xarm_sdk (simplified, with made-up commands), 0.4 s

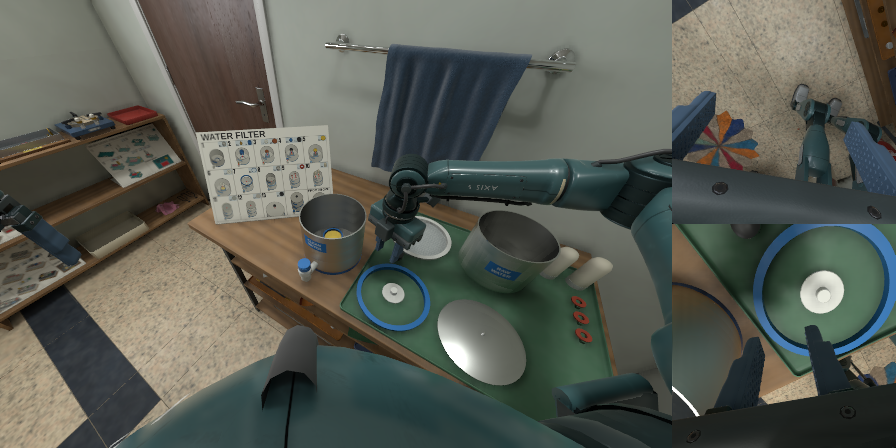R 430 -180 136, 0 3 -100, -86 -51 -1, 36. L 350 398 304, 1 0 -100, 18 -98 0, 110. Base. Head -8 45. Camera 110 -11 564, 70 -10 -70, -14 -99 0
right.set_servo_cartesian([430.2, -179.9, 135.8, -179.2, 1.3, -59.1])
right.set_gripper_position(278)
left.set_servo_cartesian([350.5, 398.4, 304.0, -179.9, -0.4, 10.3])
left.set_gripper_position(850)
base.move(0.0, 0.0, 0.0)
head.move(-8.0, 44.7)

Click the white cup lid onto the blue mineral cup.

right.set_servo_cartesian([396.0, -204.8, 59.8, -179.8, -0.4, -55.5])
left.set_servo_cartesian([350.6, 398.3, 304.2, -179.8, -0.4, 10.3])
